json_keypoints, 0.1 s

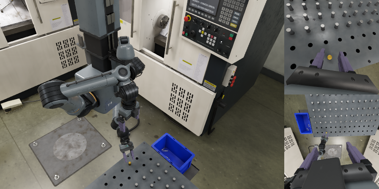R 346 -186 839, 0 0 -100, 0 -100 0, 94. L 255 -93 274, 55 -33 -77, -51 -86 0, 45. Base. Camera 798 -703 1660, -44 59 -68, 79 61 2
{"right": {"points": [345.5, -186.2, 959.5, 345.5, -129.1, 839.5, 345.5, -243.1, 839.5]}, "left": {"points": [189.1, -54.2, 366.5, 238.8, -121.1, 274.3, 271.9, -65.5, 274.6]}, "base": [0.0, 0.0, 0.000]}

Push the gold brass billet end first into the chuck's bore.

{"right": {"points": [345.6, -186.2, 959.6, 345.6, -129.1, 839.6, 345.6, -243.1, 839.5]}, "left": {"points": [190.4, -54.2, 343.4, 240.2, -121.2, 251.3, 273.3, -65.6, 251.5]}, "base": [-0.1, 0.1, 0.000]}
